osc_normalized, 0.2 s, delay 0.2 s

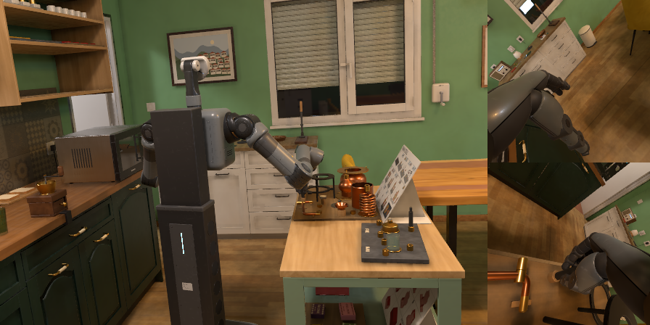R 499 -329 848, 21 -8 -97, 33 94 0, 8, tips 16 35 123, 25 60 125, 6 59 125, -13 41 58. L 520 346 1056, 1 0 -100, -100 9 -1, 96, tips 17 13 122, 29 -106 123, 6 -107 125, -18 -107 121. Base. Camera -1669 -895 1464, 91 37 -20, 36 -93 -8

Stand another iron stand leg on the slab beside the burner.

[-0.015, -0.015, 0.161, 0.000, 0.002, -0.104, 1.00, 0.000, 0.000, 0.000, 0.000, 0.000, 0.000, 0.000, 0.000, 0.000, 0.000, 0.000, 0.000, 0.000, 0.000, 0.000, 0.000, 0.000, 0.000, -1.00, 0.000, 0.000, 0.000, 0.000, 0.000, 0.000, 0.000, 0.000, 0.000, 0.000, 0.000, 0.000, 0.000, 0.000, 0.000]
